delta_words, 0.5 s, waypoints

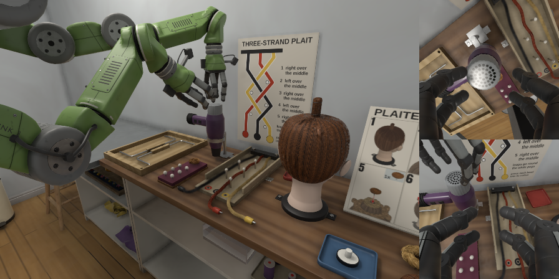R -29 136 720, 54 65 54, 71 0 -70, 27, tips 18 -22 147, 18 22 146, -18 22 146, -18 -22 147. L 16 151 868, 0 100 0, 27 0 -96, 58, tips 18 37 147, 18 -36 147, -18 -36 147, -18 36 147. Base. Camera 419, -1 35 94, 100 4 0

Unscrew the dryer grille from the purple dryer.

R right 0 tipaway 0i500500501m500500501r500500500 L left 2 down 44 away 10 tipaway 0 close 1t500499500i500500500m500500500r500500500 B500500500
